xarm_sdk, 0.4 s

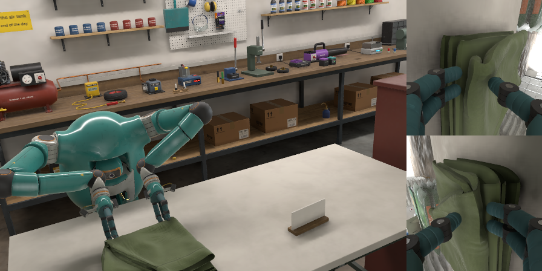R 549 -89 77, 82 0 -57, -57 0 -82, 28, tips 0 -24 146, 12 22 147, -12 22 147. L 545 102 73, 82 0 -58, 58 1 82, 30, tips 0 25 146, 12 -22 147, -12 -23 147. Base. Camera 1666 -223 781, -86 38 -33, 43 90 -8
right.set_servo_cartesian([548.7, -88.6, 77.0, -124.7, -0.1, -89.7])
right.set_gripper_position(191)
right.move_thumb(0.0, -23.6, 145.7)
right.move_index(11.5, 21.8, 146.6)
right.move_middle(-11.5, 21.8, 146.6)
left.set_servo_cartesian([544.5, 102.1, 72.7, 125.4, 0.2, 90.3])
left.set_gripper_position(204)
left.move_thumb(0.0, 24.9, 145.6)
left.move_index(11.5, -21.9, 146.8)
left.move_middle(-11.5, -23.0, 146.8)
base.move(0.0, 0.0, 0.0)

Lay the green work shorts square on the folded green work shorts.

right.set_servo_cartesian([535.6, -89.4, 82.8, -124.7, -0.1, -89.7])
right.set_gripper_position(292)
right.move_thumb(0.0, -32.1, 145.8)
right.move_index(11.5, 31.1, 146.7)
right.move_middle(-11.5, 31.1, 146.7)
left.set_servo_cartesian([532.3, 102.4, 79.7, 125.4, 0.2, 90.3])
left.set_gripper_position(294)
left.move_thumb(0.0, 32.3, 145.6)
left.move_index(11.5, -30.5, 146.8)
left.move_middle(-11.5, -30.9, 146.9)
base.move(-0.1, 0.1, 0.0)
